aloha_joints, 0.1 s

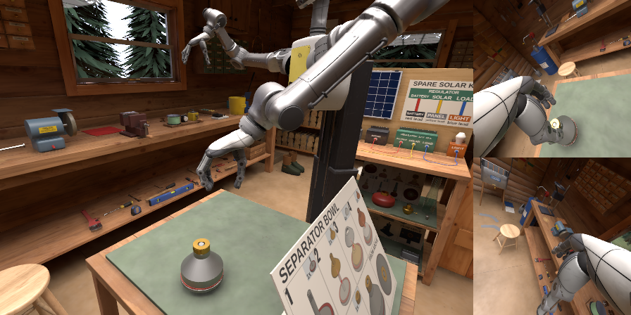R joints 63 74 -21 109 -105 99 -139, 564 -300 569, 1 0 -100, 100 0 1, 104, tips 9 -10 133, 25 112 135, 7 113 135, -11 113 131. L joints 85 106 -128 104 -67 8 164, 480 519 260, 0 0 -100, -99 15 0, 51, tips 13 -17 134, 25 -85 136, 7 -85 135, -12 -85 131. Torso joints 884. Base. Camera 521 1078 525, -12 -94 -33, -99 12 2
[1.491, 1.843, -2.230, 1.822, -1.162, 0.146, 2.864, 0.50, 0.013, -0.017, 0.134, 0.025, -0.085, 0.136, 0.007, -0.085, 0.135, -0.012, -0.085, 0.131, 1.094, 1.292, -0.364, 1.897, -1.834, 1.720, -2.425, 1.00, 0.009, -0.010, 0.133, 0.025, 0.112, 0.135, 0.007, 0.113, 0.135, -0.011, 0.113, 0.131, 0.884, 0.000, 0.000, 0.000]

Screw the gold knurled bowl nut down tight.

done
